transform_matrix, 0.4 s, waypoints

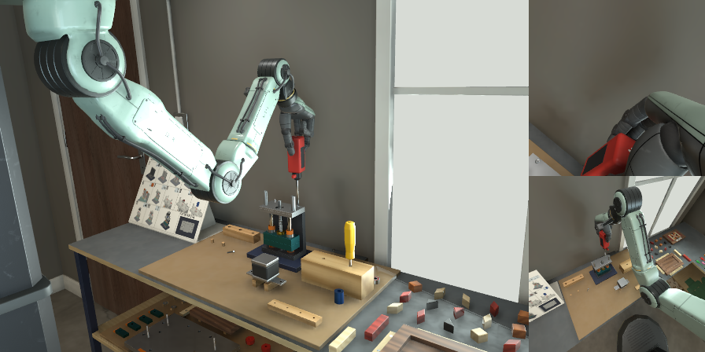R 739 122 372, 1 0 -100, 98 19 1, 36, tips 16 27 149, 31 81 150, 9 84 151, -14 52 67. Base. Camera -233 -786 641, 66 71 -26, 72 -69 -6
matrix: -0.192 0.981 0.009 0.739 0.981 0.192 -0.003 0.122 -0.004 0.008 -1.000 0.372; gripper: 0.036; thumb: 0.016 0.027 0.149; index: 0.031 0.081 0.150; middle: 0.009 0.084 0.151; ring: -0.014 0.052 0.067
base: 0.000 0.000 0.000

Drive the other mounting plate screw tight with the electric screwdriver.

matrix: -0.252 0.968 0.013 0.737 0.968 0.252 0.000 0.121 -0.003 0.012 -1.000 0.374; gripper: 0.021; thumb: 0.023 0.059 0.139; index: 0.029 0.066 0.146; middle: 0.007 0.067 0.144
